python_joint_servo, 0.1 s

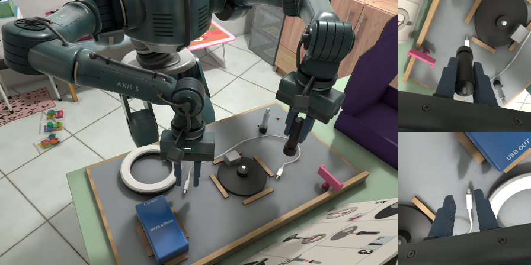R joints 104 36 -111 95 89 -76 -92, 523 -187 66, 16 -9 -98, -50 -87 0, 28. L joints 106 0 -103 40 -70 94 146, 595 36 179, 0 0 -100, -96 -29 -1, 21. Torso joints 307. Base. Camera 878 -368 598, -62 36 -69, 48 88 3
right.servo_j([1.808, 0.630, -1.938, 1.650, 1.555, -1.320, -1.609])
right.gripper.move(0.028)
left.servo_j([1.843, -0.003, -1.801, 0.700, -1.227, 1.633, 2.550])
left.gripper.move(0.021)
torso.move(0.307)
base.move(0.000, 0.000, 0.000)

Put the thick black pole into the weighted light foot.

right.servo_j([1.768, 0.648, -1.892, 1.613, 1.617, -1.270, -1.749])
right.gripper.move(0.000)
left.servo_j([1.837, -0.002, -1.797, 0.755, -1.222, 1.612, 2.611])
left.gripper.move(0.015)
